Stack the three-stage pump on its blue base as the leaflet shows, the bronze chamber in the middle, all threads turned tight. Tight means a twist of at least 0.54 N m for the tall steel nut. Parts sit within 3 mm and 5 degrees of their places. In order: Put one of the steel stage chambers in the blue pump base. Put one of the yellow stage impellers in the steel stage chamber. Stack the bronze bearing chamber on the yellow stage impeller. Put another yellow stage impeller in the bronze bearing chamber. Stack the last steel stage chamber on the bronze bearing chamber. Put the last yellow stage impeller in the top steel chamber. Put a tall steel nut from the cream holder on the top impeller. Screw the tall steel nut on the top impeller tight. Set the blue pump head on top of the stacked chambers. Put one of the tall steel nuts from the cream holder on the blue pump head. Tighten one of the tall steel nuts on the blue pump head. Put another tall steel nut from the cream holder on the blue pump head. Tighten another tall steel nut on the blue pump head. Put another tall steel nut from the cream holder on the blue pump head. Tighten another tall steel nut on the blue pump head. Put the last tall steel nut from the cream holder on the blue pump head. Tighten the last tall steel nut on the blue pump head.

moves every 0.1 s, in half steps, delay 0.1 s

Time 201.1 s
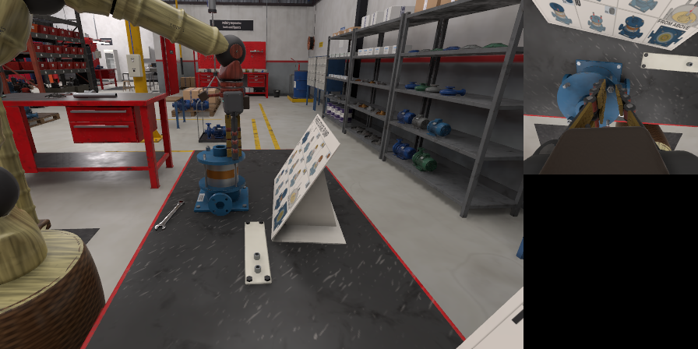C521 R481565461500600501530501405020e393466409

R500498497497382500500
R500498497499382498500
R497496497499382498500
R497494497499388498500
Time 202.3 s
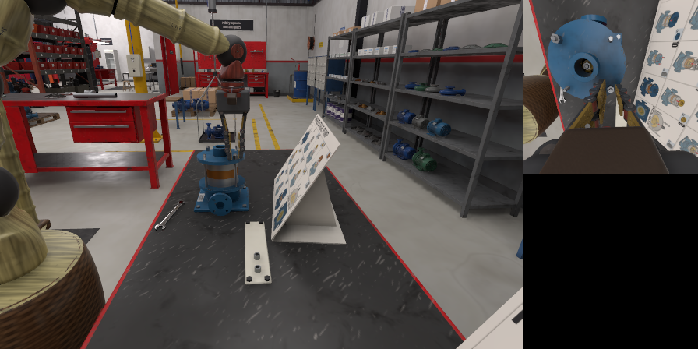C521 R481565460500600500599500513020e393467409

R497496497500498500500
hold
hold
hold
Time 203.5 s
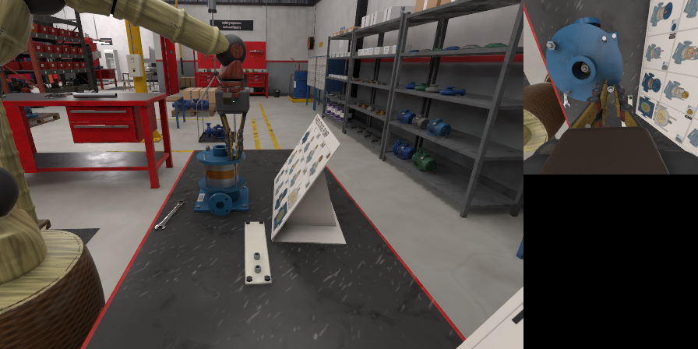C521 R481565460500600500598500480012e393466409

R499498498503620500500
R499498498503620500500
R499498498503620500500
R499498498503620500500
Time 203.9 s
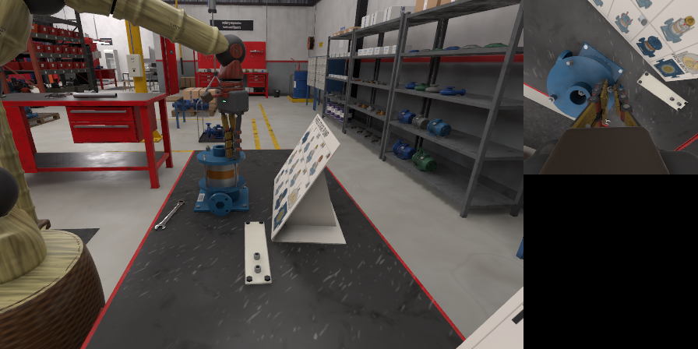C521 R481565460500600500557500418012e393466409

R499498498503620500500
R499498498503620500500
R500498497503622500500
R500498497503622500500
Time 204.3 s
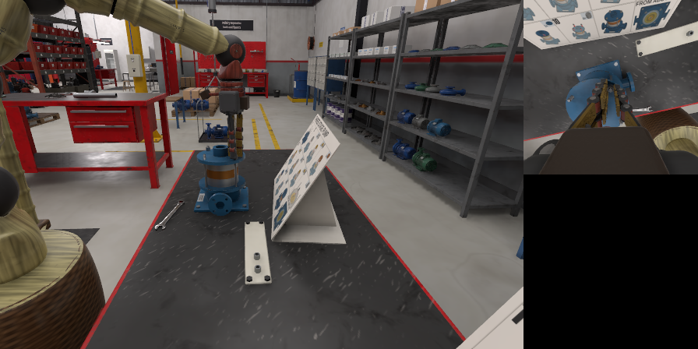C521 R481565461500600500474500404012e393466409

R501498494503616500500
R504498486503590500500
R509498477500560500500
R509498470499546498500
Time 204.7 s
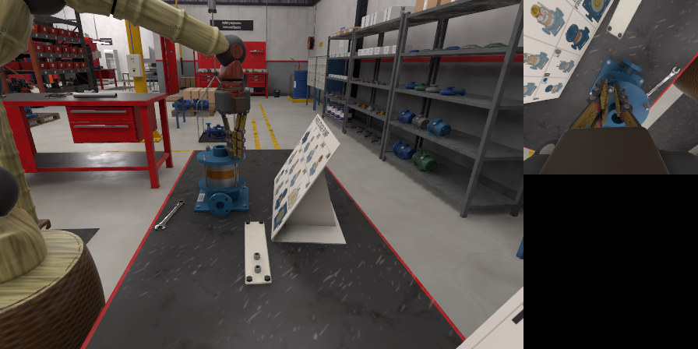C521 R481565461500600502417501445012e393466409

R509498464497544500500
R506498466496544498500
R503498466494544499500
R501498466493544498500
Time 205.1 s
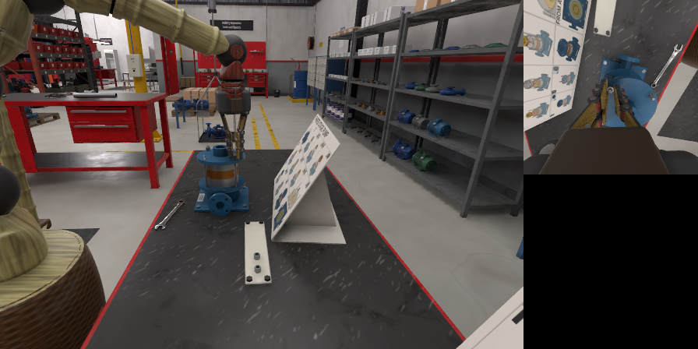C521 R481565461499600504404500472011e393466408

R501498466493540498500
R499496464492526499500
R499496464490512500500
hold
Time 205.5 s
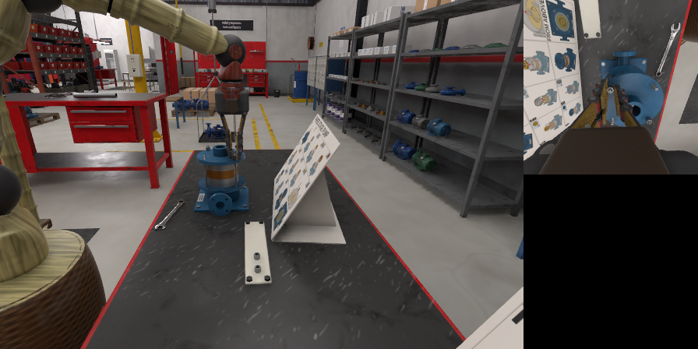C521 R481565460500600505400500494011e392466407

hold
R500496482
R500496497489500499510
R500496500492498499508
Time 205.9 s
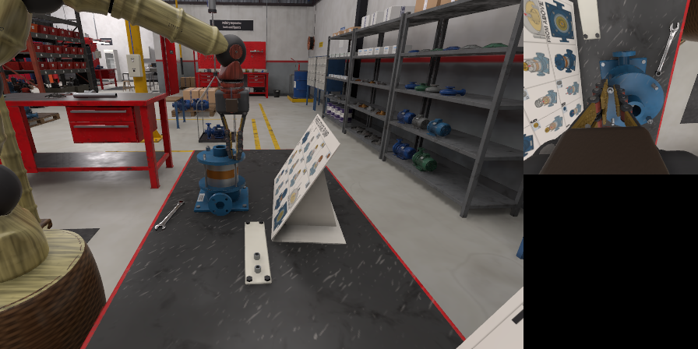C521 R481565460500600504400500495011e392466407

hold
hold
R498498504
hold
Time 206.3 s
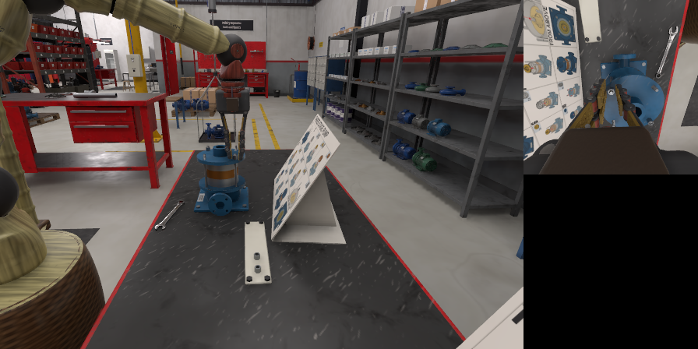C521 R481565460500600501400500495019e393466409

hold
hold
hold
R497498497500464500500
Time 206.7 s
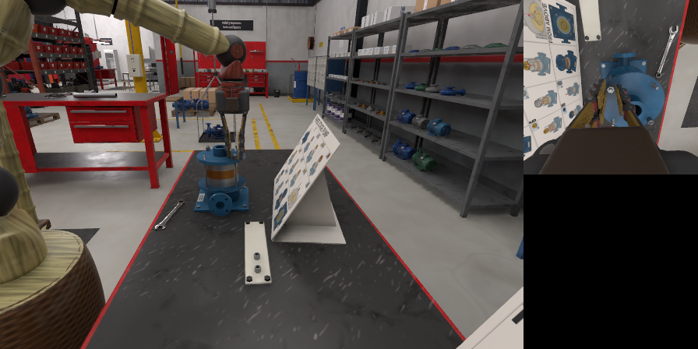C521 R481565461500600500400500494019e393466409

R497498497499426498500
R497498497499408498500
R496496498500408500500
R497496497500408500500
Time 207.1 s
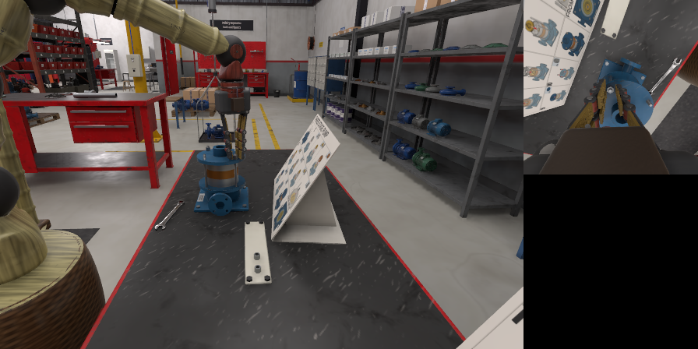C521 R481565461500600500421500439019e393466409

R497496497499408498500
R497496497499408498500
R497496497500414500500
R500496497500444500500
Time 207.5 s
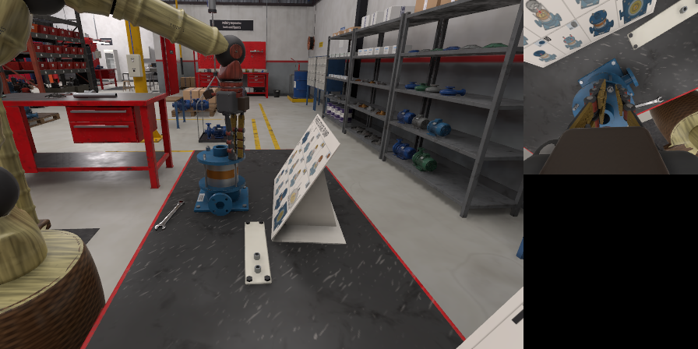C521 R481565461500600500468500405019e393466409

hold
R499498498
hold
hold
R496496498
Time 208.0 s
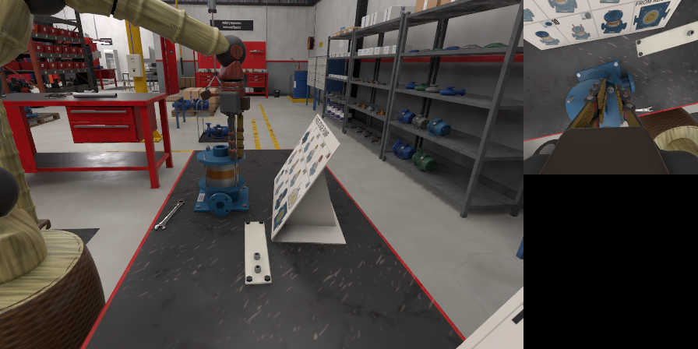C521 R481565461500600500484500401019e393466409

R496496498500500500481
hold
hold
hold
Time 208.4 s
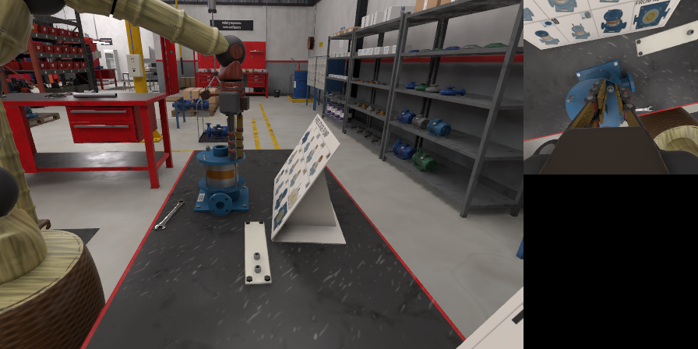C521 R481565461500600500484500401016e393466409

hold
hold
hold
hold
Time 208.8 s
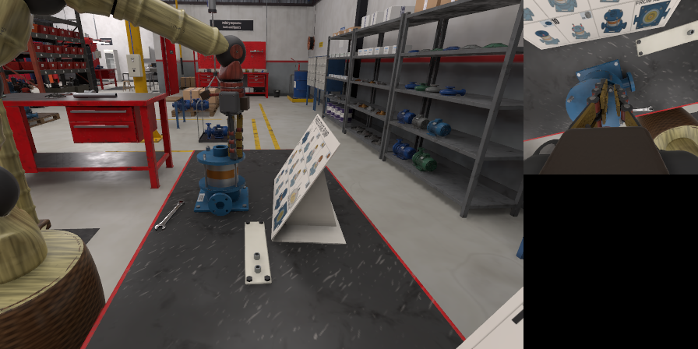C521 R481565461500600500484500401012e393466409

hold
hold
hold
R508496494500510500500
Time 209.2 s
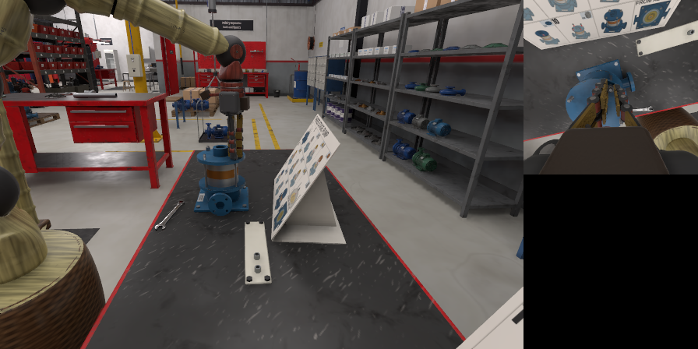C521 R481565461500600500484500401012e393466409

R516496492500520500500
R524496488502528499500
R530496486500528497500
R530496486498520494500
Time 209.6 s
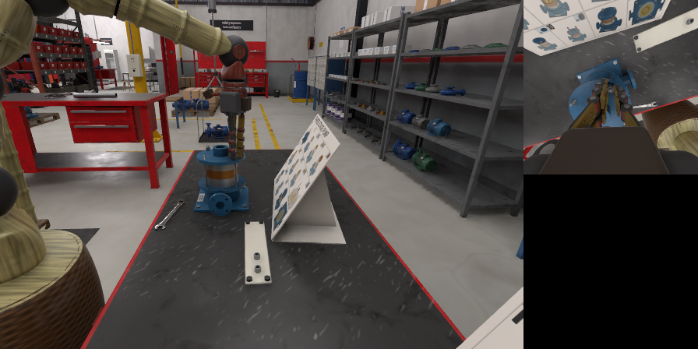C521 R481565460497600501472500404011e395467410

R527496488499510493500
hold
hold
R530496486498510491500
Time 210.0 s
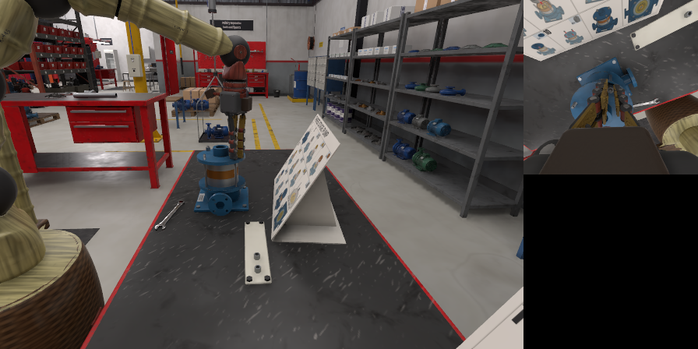C521 R481565460497600501467500405011e397468410

R531496485498514491500
hold
hold
R514496491
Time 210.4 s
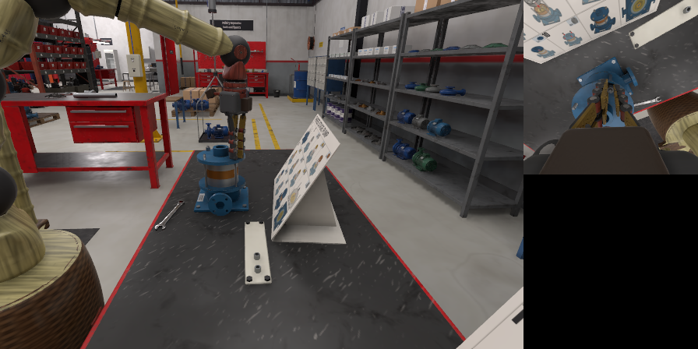C521 R481565460496600501464500407011e397468410

R497496500498504491511
R494496499
hold
hold
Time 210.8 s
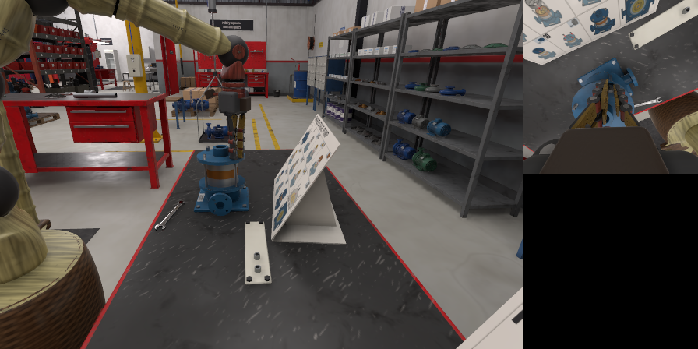C521 R481565460498600501463500407012e394467409

R497496497
hold
hold
hold
